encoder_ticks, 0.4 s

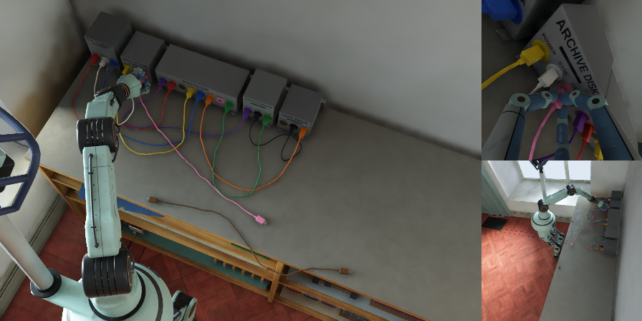R joints -29 60 70 73 -27 5, 723 308 875, 81 -1 -58, 28 -88 40, 8, tips 0 -14 144, 4 3 141, -13 9 145. Torso joints 286. Base. Camera -199 -447 2512, 40 15 -90, 36 -93 0
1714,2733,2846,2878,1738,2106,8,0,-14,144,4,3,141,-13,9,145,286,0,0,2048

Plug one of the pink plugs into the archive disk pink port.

1716,2737,2838,2883,1741,2099,11,-2,11,129,-9,-5,130,14,-17,117,286,0,0,2048
